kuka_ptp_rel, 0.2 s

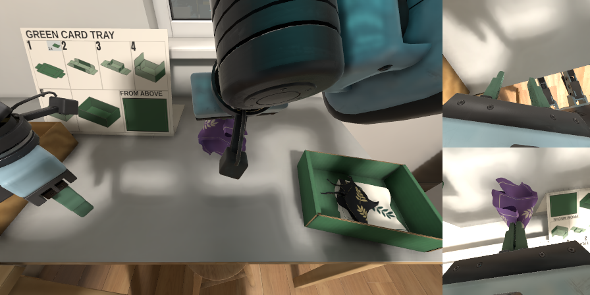R joints 148 20 -85 119 70 -93 -88, 505 -12 971, 69 9 -72, -13 99 0, 2. L joints 139 63 -81 134 109 -99 44, 377 252 883, -1 -1 -100, -50 -87 2, 50. Torso joints 248. Base. Head 0 46. Camera 242 0 1148, 70 0 -72, 0 -100 0

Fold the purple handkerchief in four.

R: PTP_REL {A1 -0.71, A2 -1.18, A3 0.66, A4 -2.16, A5 3.48, A6 -0.53, A7 -0.59}
R: GRIP(3.3)
